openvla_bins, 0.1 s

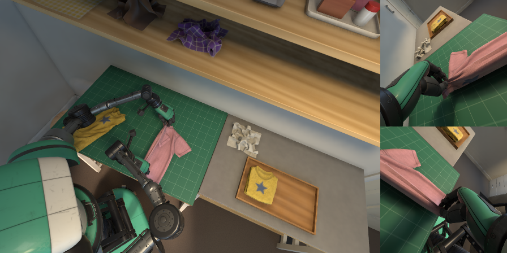R -239 201 902, -28 41 87, 90 42 9, 0, tips 14 45 122, 22 59 126, 4 58 125, -13 53 122, -27 55 109. L -134 -19 1036, -10 49 86, -93 -35 9, 0, tips 17 -47 122, 21 -60 126, 4 -56 124, -13 -53 122, -28 -55 109. Base. Camera 1007, 12 -48 -87

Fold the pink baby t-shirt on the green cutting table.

130 127 126 128 128 128 0 128 128 128 128 128 128 128 128 128 128 128 128 128 128 128 130 127 125 129 128 130 0 128 128 128 128 128 128 128 128 128 128 128 128 128 128 128 128 128 128
